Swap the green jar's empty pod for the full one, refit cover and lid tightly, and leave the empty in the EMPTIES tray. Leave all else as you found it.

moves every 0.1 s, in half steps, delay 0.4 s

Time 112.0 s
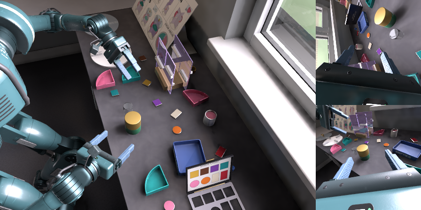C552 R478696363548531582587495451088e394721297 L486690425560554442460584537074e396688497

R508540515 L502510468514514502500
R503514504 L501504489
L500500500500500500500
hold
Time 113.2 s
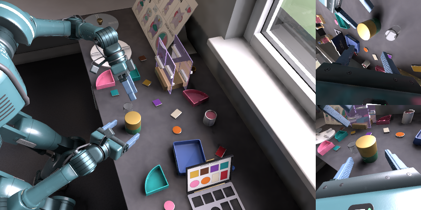C552 R482717385550537578584500446083e393724312 L487698406541578453499552585074e423688486

R504502506500500500460 L498512472538548509500e557458454
R500500500499500502490 L498510472534550512500e556438460
R500500500500500500490 L497510474533550515500e554424461
R500500500500500500490 L499510475531538519500e551424453
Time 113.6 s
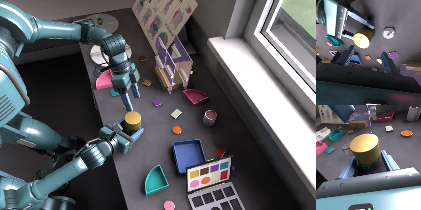C552 R487723393550537578584500446063e396724317 L487701400526591469527524593074e438683475

L498508477526522519500e541436451
L498504486516510514500e523464465
hold
hold
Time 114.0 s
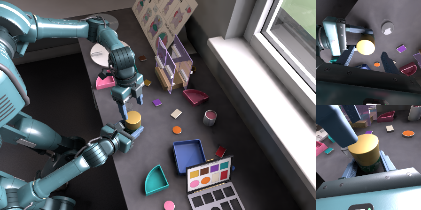C552 R488723394550537578585500447057e397724318 L486703395510599488559504581074e450671466

hold
L504520502501498498494e498496508
L507540503e498496508
L505544504500500500500e497504507
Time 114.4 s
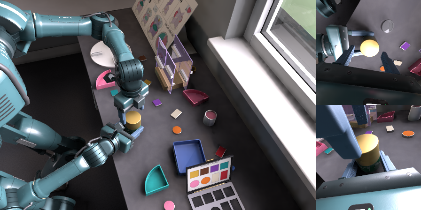C552 R488723394550537578584500446057e397723318 L486704392499600500567500574074e456662459

L502538501
L500524500
L500508500
hold
